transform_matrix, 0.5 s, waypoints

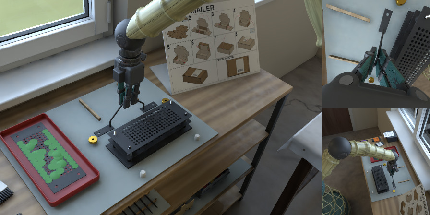R 784 -252 90, 0 0 -100, -98 22 1, 10. Base. Camera 283 406 798, 37 -65 -66, -82 -57 9
matrix: -0.219 -0.976 -0.005 0.784 -0.976 0.219 0.005 -0.252 -0.003 0.006 -1.000 0.090; gripper: 0.010
base: 0.000 0.000 0.000

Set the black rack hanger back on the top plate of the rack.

matrix: -0.219 -0.976 -0.005 0.784 -0.976 0.219 0.004 -0.251 -0.003 0.005 -1.000 0.103; gripper: 0.000
